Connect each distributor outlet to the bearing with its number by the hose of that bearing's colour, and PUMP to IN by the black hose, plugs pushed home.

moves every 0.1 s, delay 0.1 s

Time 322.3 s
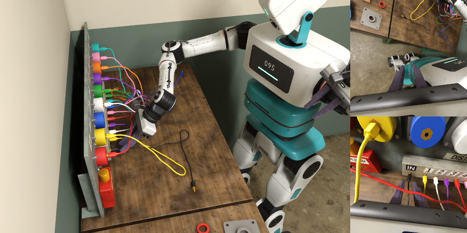C541 R453721460437576486480501598028e502665544 L608656434477591534453459578029e668640372

R553479510501495496500
R557485509502492495500e499493510
R558489504503486495500e499493508
R555491499502481495500e499493510
R548493493502476496500
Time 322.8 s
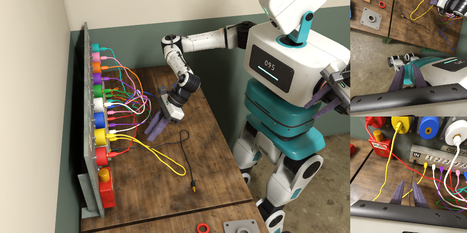C541 R481711464444580480466500594028e501662551 L608656434477591534453459578029e668640372

R539494488502474497500
R533496484502473498500
R528497483501473498500
R526497481500473499500
R525498479500473500500
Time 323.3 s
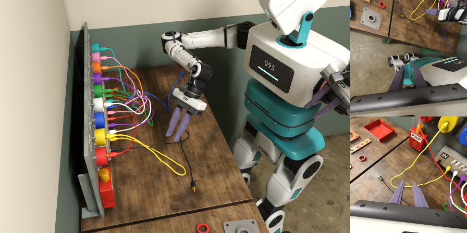C541 R501708458462584460427500568028e501660555 L608656434477591534453459578029e668640372

R524501475500473500500
R523504470499473500500e499499491
R521509461497473500500
R520514455496474501500
R517526456495476501500
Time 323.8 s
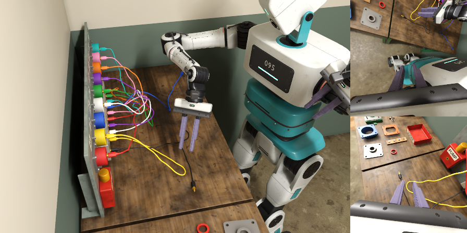C541 R514709442487583446403500524028e501660550 L608656434477591534453459578029e668640372

R513534463495479500500
R509532478496486500500
R505523490497493500500
R502513497
hold
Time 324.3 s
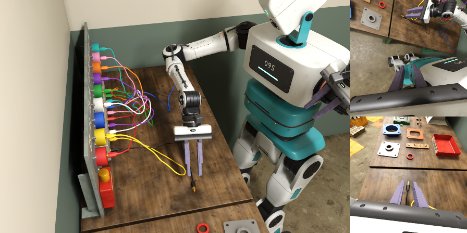C541 R520723426505579439400500492028e503670541 L608656434477591534453459578029e668640372

hold
hold
hold
R499507501500499500500
R498514502
R498520502500499500500
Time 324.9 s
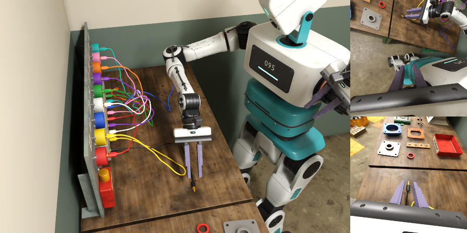C541 R520726426505579438400500491028e504671542 L608656434477591534453459578029e668640372

R498523502
R499519501
R500513501
R500506500
Re499497499
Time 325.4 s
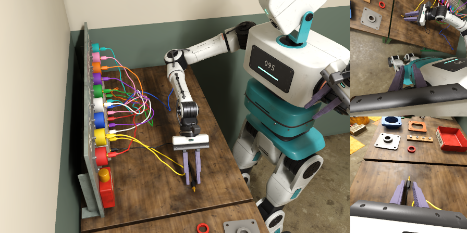C541 R520735427506579438400500490028e505676543 L608656434477591534453459578029e668640372

hold
R500499500500500500472
hold
hold
R500500500
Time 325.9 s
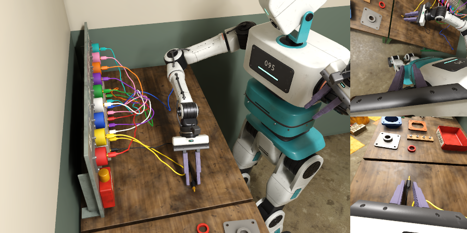C541 R520736427506579438400500490028e505675542 L608656434477591534453459578029e668640372

hold
hold
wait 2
R500491499500501500500
R499480498500504500500
R497466496501511500500
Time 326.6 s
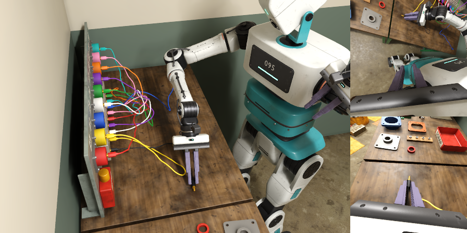C541 R520733427505578438400500492014e505674542 L608656434477591534453459578029e668640372

R495458494501518500500
R492461493501523500500
R490470493501526500500
R488478493500527500500
R485483494500527500500
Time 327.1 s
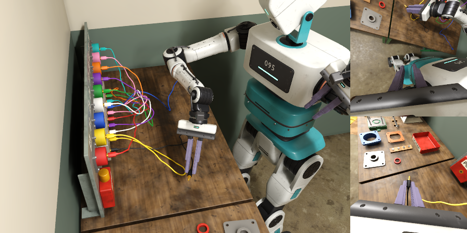C541 R516715423482579442405500530014e504668535 L608656434477591534453459578029e668640372

R482489496500527500500e505493474
R481494497500527500500
R479498498499527500500
R477500498499527501500
R474502499499527500500
